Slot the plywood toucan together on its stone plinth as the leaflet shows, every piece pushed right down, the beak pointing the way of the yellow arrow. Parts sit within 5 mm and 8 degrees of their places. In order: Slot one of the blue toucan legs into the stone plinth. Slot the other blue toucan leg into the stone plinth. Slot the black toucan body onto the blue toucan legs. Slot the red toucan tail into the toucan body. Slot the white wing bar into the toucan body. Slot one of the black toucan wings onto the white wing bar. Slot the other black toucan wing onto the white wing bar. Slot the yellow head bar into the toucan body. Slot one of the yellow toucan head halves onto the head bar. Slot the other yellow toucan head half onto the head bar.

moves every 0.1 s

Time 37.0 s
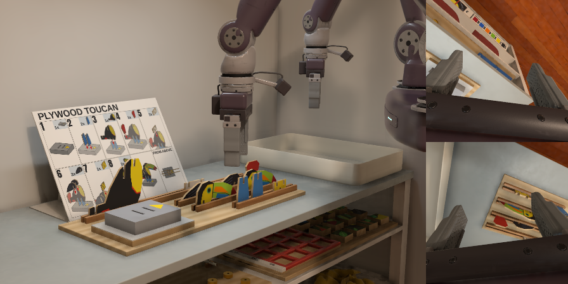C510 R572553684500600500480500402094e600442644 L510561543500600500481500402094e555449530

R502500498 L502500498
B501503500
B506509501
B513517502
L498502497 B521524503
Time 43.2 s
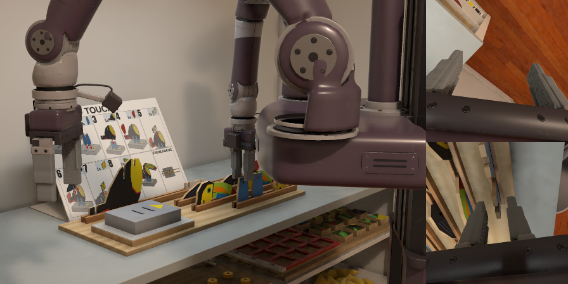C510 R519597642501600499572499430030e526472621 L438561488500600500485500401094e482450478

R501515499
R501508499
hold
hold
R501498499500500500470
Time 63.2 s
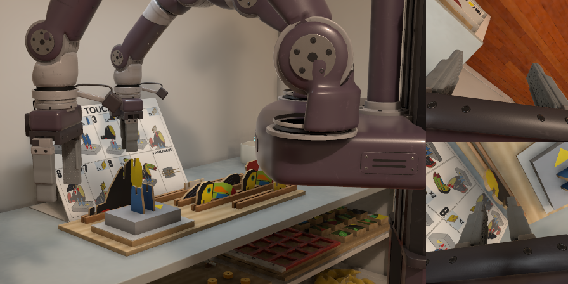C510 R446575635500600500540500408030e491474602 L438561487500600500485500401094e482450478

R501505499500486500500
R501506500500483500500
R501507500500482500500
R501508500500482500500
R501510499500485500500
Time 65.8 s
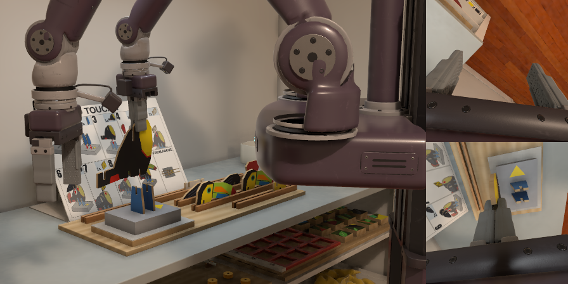C510 R456557611504600504572500431005e499454587 L438561487500600500485500401094e482450478

R519483459501501498500
R514497469501500498500
R509508481
R504509492
hold
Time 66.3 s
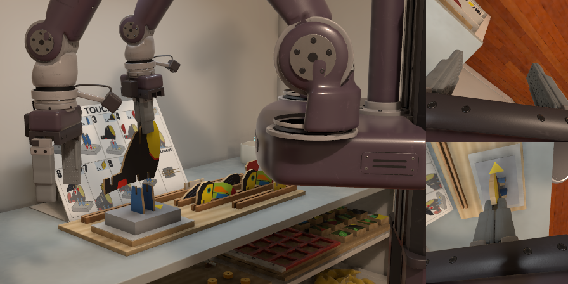C510 R461557600506600506572500431005e502449579 L438561487500600500485500401094e482450478

hold
hold
hold
hold
hold
R501501499500501500500
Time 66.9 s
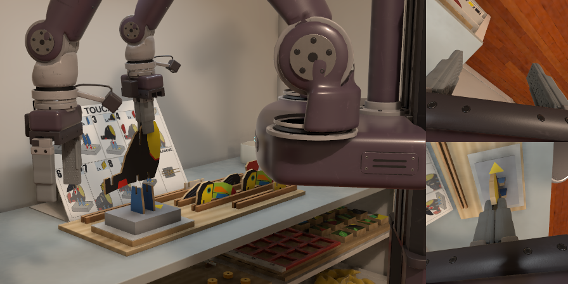C510 R461557600506600506572499431005e502449579 L438561487500600500485500401094e482450478

R501503499
R501504499501500500500
R501504499
R501505499
R501505500
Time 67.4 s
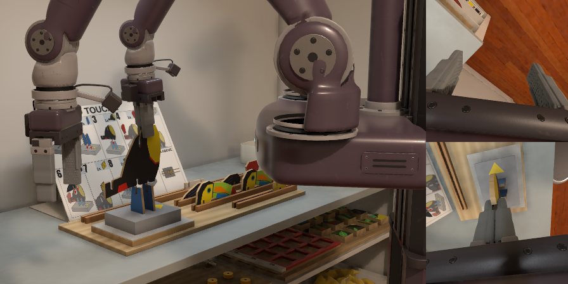C510 R461560599506600506572500431005e501450579 L438561487500600500485500401094e482450478

R501504500
R501504500
R501504500
R501504500
R500504499
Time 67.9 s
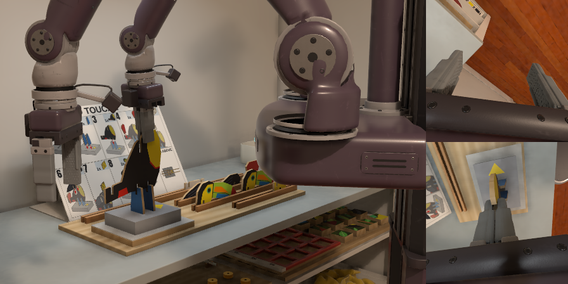C510 R461563599506600506572500431005e499452580 L438561487500600500485500401094e482450478

R500505499
R501505500
R501504500
R501504499
R501504499
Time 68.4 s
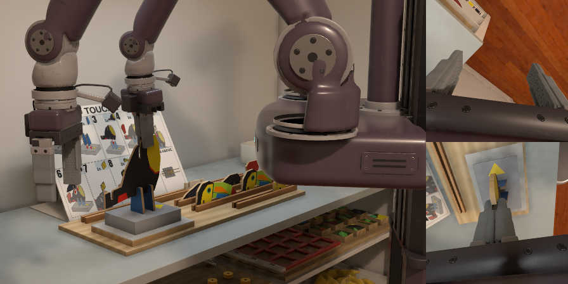C510 R461566599506600506572500431005e498454580 L438561487500600500485500401094e482450478

R501505500
R501505500
R502505499
R501504499
R501504499
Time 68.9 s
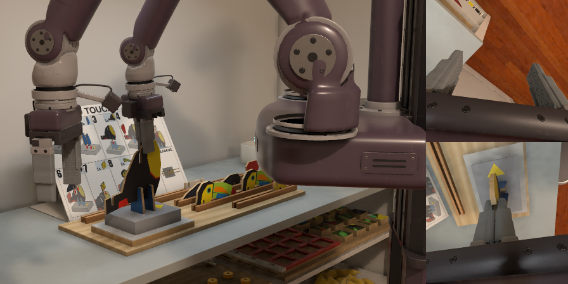C510 R461569599506600506572500431005e497456581 L438561487500600500485500401094e482450478

R501503500
hold
hold
hold
R501501500500500500519
hold
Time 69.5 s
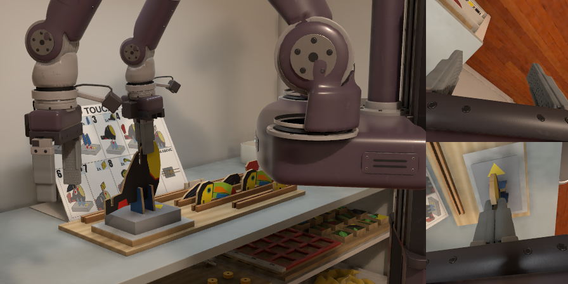C510 R461569599506600506572500431011e496456581 L438561487500600500485500401094e482450478

hold
hold
hold
hold
hold
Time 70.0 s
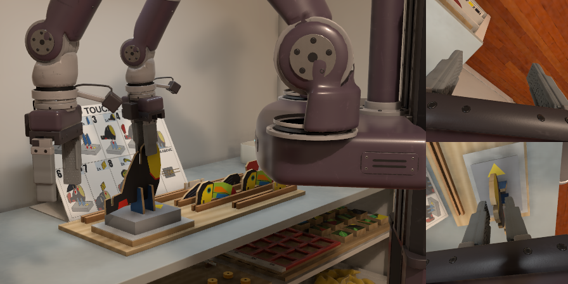C510 R461569599506600506572500431024e496456581 L438561487500600500485500401094e482450478

hold
R500486499
R500473499
R504464503
R509464510
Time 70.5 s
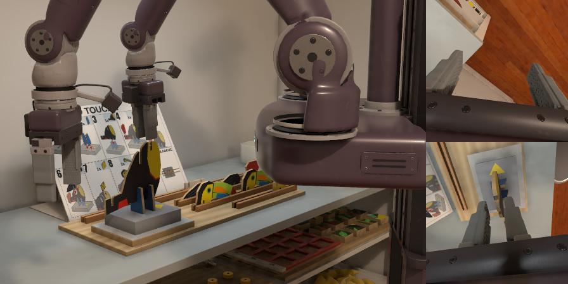C510 R461558600505600506572500431024e501450579 L438561487500600500485500401094e482450478

R518474523499500500500
R527487535499500500503
R531499541
R532507542500500500500
R532512542500500500500
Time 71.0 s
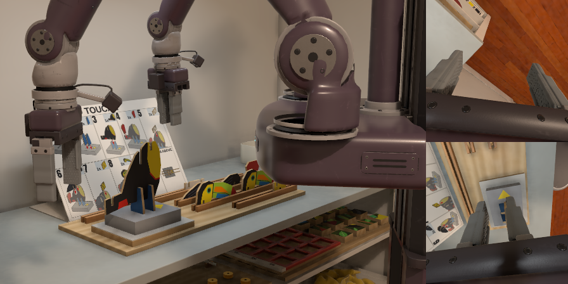C510 R476556619505600504572500431027e510446587 L438561487500600500485500401094e482450478

R533515541500500500500
R533517540500500501500
R532518540500500501500
R532518540
R532518540500500500503
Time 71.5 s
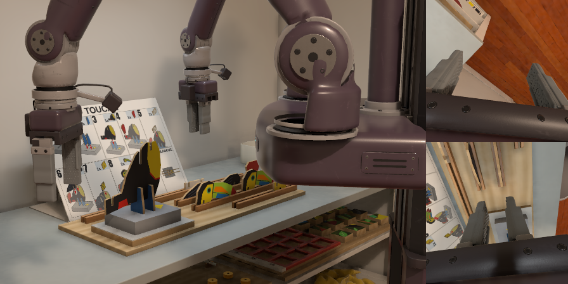C510 R492565640503600502572499431029e516452602 L438561487500600500485500401094e482450478

R532518540
R532519540501500501500
R531518540501500501500
R532518540
R532518540500500500500
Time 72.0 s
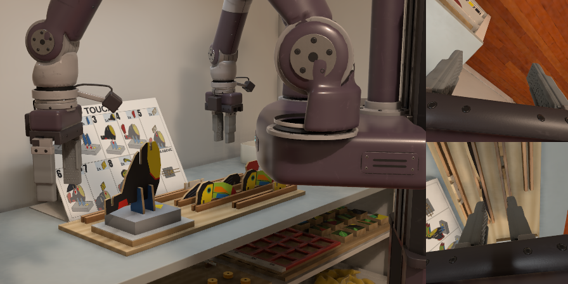C510 R509575661502600501572500431030e524462617 L438561488500600500485500401094e482450478

R532519540
R531518539501500501500
R531518539501500501500
R531518539500500501500
R530517538
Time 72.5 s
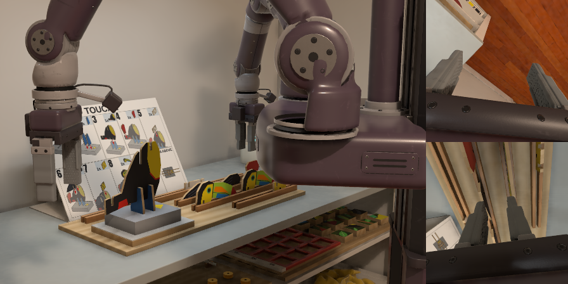C510 R525585681500600499572499431030e533477631 L438561488500600500485500401094e482450478

R525514531
R518510521
R510505511501500500500
hold
hold
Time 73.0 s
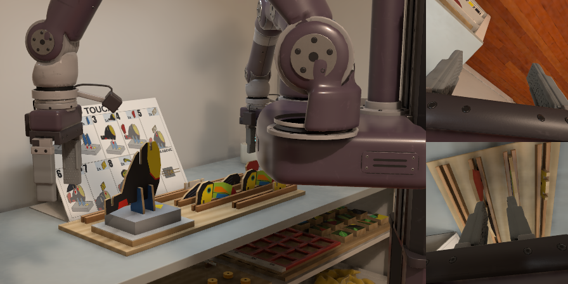C510 R531589689500600500572500431030e538487636 L438561487500600500485500401094e482450478

hold
R499492504
R498488509
R495498516
R494514520
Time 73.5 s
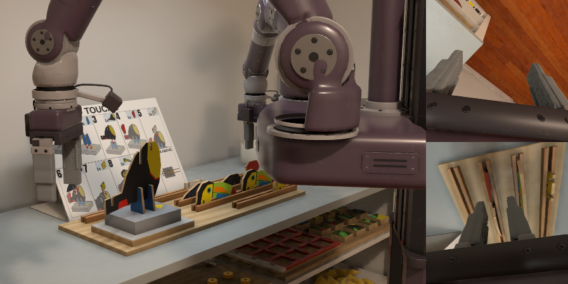C510 R530588694500600500572500431030e538489637 L438561487500600500485500401094e482450478

R496526516
R498531508
R500528502
R501522499
R501512498
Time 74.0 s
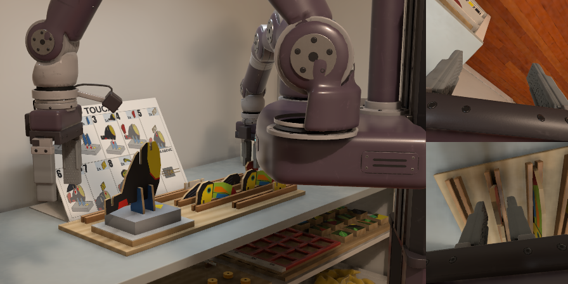C510 R529602698500600499572500431030e537506639 L438561488500600500485500401094e482450478

hold
hold
R501498499500500500470
R501499499
hold
